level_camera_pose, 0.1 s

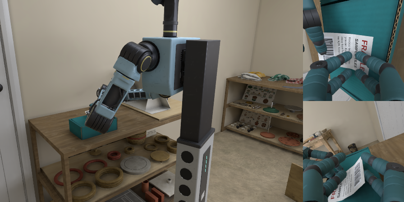R -333 436 1316, -68 16 -71, -61 42 68, 25, tips 19 -21 131, 19 21 131, -19 24 131, -19 -21 131. L -310 474 1241, -40 80 44, 54 60 -59, 5, tips 19 11 131, 19 -10 131, -19 -11 131, -19 10 131. Base. Camera 565, 1 28 96, 100 -2 0
R417609579432516429439542568025t500500500i500500500m500500500r500500500 L422618560460580544554560441005t500500500i500500500m500500500r500500500 B500500500

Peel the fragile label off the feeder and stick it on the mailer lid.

R416609579432516429439542567025m500497500 L422620560460580544554559440015t500511503r500511503
